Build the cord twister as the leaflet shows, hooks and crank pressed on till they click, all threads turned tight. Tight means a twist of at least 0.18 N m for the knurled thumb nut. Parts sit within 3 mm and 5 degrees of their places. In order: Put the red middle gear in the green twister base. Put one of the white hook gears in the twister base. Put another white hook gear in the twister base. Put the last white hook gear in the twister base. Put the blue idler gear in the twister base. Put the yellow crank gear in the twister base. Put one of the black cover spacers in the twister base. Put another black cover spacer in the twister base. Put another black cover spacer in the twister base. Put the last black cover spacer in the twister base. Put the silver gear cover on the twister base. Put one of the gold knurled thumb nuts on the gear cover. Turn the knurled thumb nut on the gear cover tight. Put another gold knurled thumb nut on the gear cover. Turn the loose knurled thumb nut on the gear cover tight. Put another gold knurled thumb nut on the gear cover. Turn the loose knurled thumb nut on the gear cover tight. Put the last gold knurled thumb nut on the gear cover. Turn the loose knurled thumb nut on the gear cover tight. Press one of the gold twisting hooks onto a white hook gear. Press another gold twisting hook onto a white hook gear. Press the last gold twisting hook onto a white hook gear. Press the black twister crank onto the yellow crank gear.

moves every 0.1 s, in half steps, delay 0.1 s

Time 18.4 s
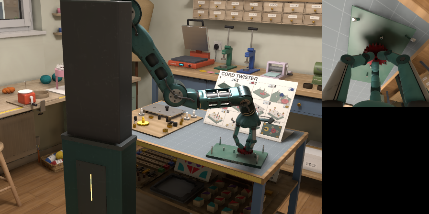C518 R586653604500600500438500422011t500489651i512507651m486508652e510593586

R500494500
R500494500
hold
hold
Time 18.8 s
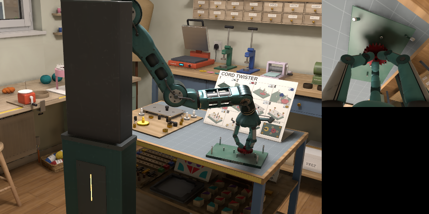C518 R586652604500600500438500422011t500489651i512507651m486508652e509593585

hold
hold
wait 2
R500504500
R500510500
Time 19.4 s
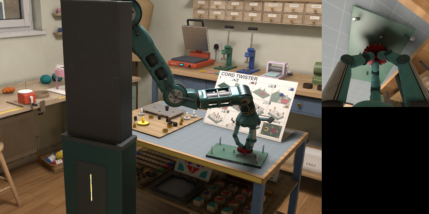C518 R586653604500600500438500422011t500489651i512507651m486508652e510593585

R500512500
R500512500
R500518500
R500500500
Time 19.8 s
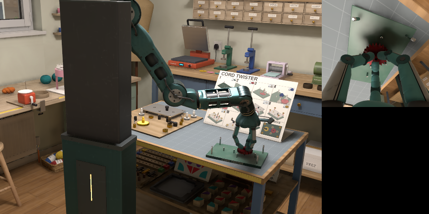C518 R586653604501600501438501422011t500489651i512507651m486508651e510592585

R500500500
hold
hold
hold
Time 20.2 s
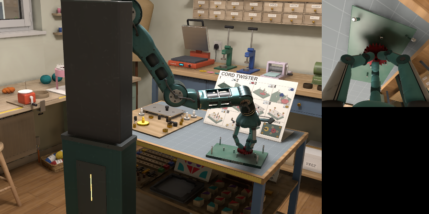C518 R586653604500600500438500422011t500489651i512507651m486508652e510593586

hold
R500502500
R500504500
R500506500
hold
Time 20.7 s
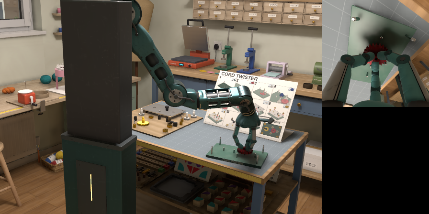C518 R586653604500600500438500422011t500489651i512507651m486508652e510593586

hold
R500502500
hold
R501502502
R501500502
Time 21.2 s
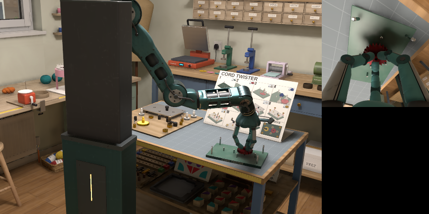C518 R586653604500600500438500422011t500489651i512507651m486508652e510593585

R502498499
Ri481490489
R499496498
R497498497
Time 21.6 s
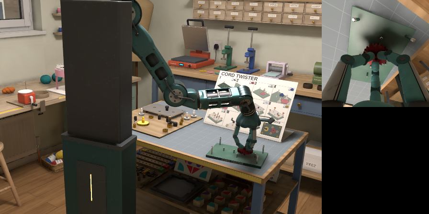C518 R587653604500600500438500422011t500489651i512507651m486508652e510593585

R498502499
R500504500
R500504500
R500506500
hold
